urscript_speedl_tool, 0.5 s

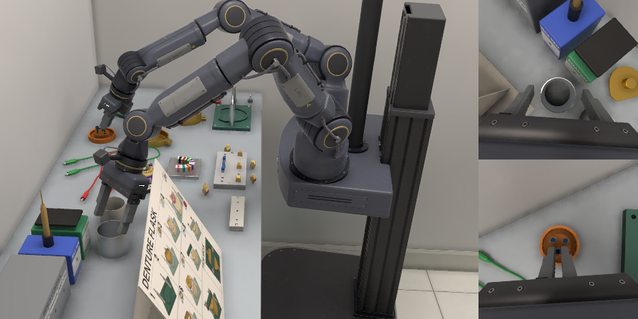R -370 827 1630, -43 88 18, 39 0 92, 10. L -257 795 1102, -31 90 -30, -70 0 72, 81. Camera 1640, 2 50 87, 100 -3 0

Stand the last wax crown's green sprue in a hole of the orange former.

speedl(in_tool([-0.010, 0.000, 0.017, 0.00, 0.00, 0.00]), a=5) # right
rq_move(240) # right
speedl(in_tool([0.000, 0.000, 0.000, 0.00, 0.00, 0.00]), a=5) # left
rq_move(67) # left
